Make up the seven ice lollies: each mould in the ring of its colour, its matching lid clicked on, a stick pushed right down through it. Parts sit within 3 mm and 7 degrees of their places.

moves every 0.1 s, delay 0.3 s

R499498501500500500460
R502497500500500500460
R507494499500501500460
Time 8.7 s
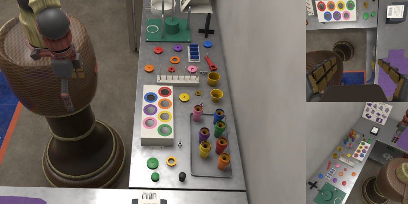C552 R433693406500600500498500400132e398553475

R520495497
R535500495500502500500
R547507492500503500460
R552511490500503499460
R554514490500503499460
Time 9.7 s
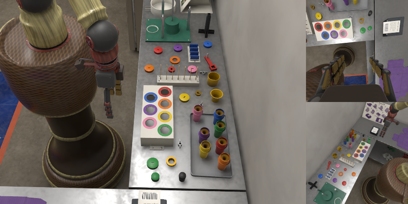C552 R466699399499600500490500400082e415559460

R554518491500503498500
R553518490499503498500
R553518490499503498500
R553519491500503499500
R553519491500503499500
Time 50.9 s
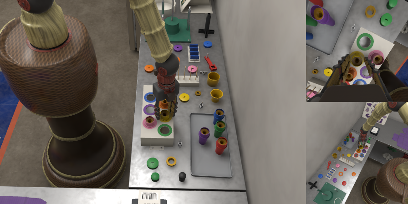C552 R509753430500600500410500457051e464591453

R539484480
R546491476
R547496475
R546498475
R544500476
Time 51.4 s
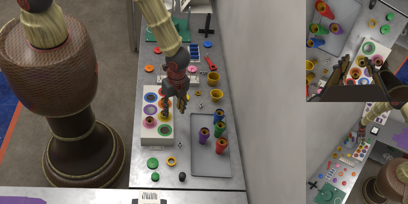C552 R520742424500600500410500457051e464589453

R537503480
R529507485
R516509492
R506508497
R500504500
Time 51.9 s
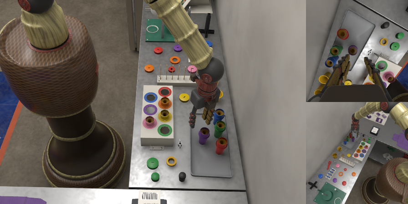C552 R543742411499600501410499457051e475602447

hold
hold
hold
R499503501
R500507501
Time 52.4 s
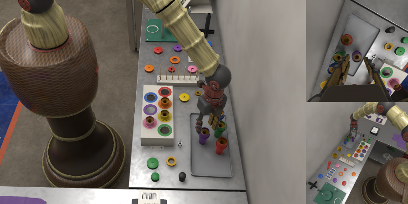C552 R548746408500600500410500457051e477608445

R499511501
R500511501
R499511501
R499508501500500499483
R499503501
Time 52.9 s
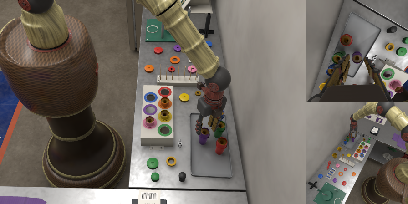C552 R548749408500600500410500457051e478610445

R498500501
R498499501
hold
hold
hold
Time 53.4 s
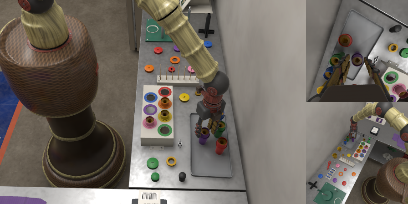C552 R548754408500600500410500457051e479613444

hold
R499498501500500500495
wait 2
R499492501
R498483502
R494469503
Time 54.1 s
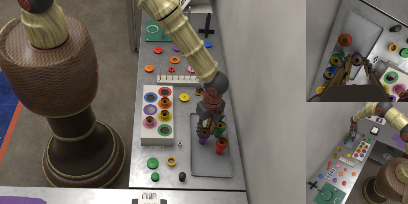C552 R548754408500600501410500457037e479613444

R488459507
R478455512
R468457518
R460465522
R455473525
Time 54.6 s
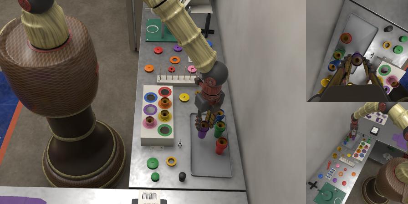C552 R545741410501600500410501457037e475604446

R452482527
R451487528
R449491528
R449494528
R449500528
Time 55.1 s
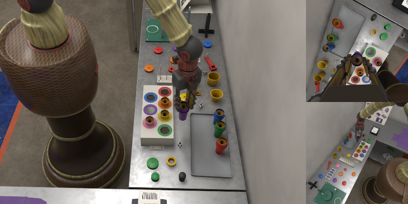C552 R524727422501600500410501457037e460582454

R452506527
R462514522
R474520515
R486519508
R494514503
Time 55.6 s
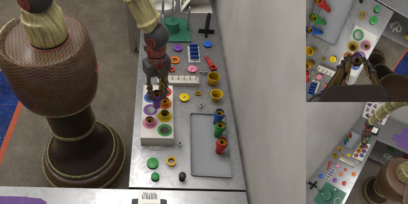C552 R499728436501600500410501457037e447571462

R499505500
hold
hold
hold
R499502501
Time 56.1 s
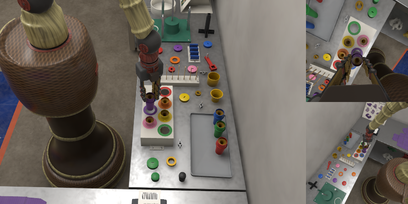C552 R494736439500600501410500457037e449574461

R500506501499500500500
R499513501
R499517501
R499522501
R499523500
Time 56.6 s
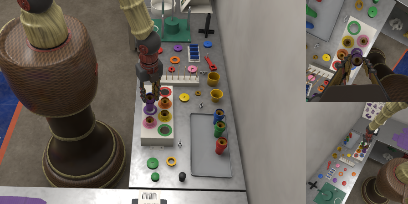C552 R494738439500600500410500457037e450575461

R498522500
R499518501
R499512501
R499506501
R499502501
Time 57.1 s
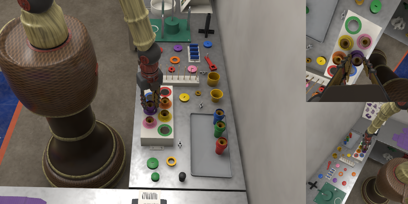C552 R494750439500600500410500457037e456583458

hold
R499499501
hold
hold
R499499500500500500514
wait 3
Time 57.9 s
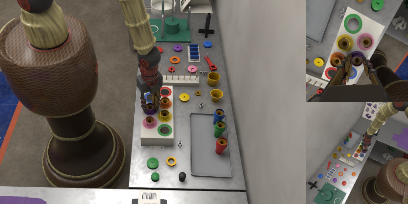C552 R494753439500600500410500457037e459587457

hold
hold
hold
hold
hold
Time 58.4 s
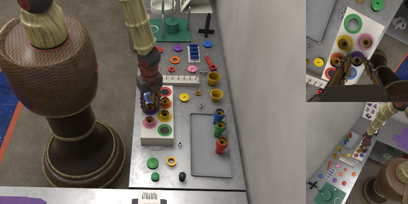C552 R494753439500600500410500457046e459587457

hold
R499492501
R501484501
R510476498
R522474494500499500500
R538478488
R548485485500499500500
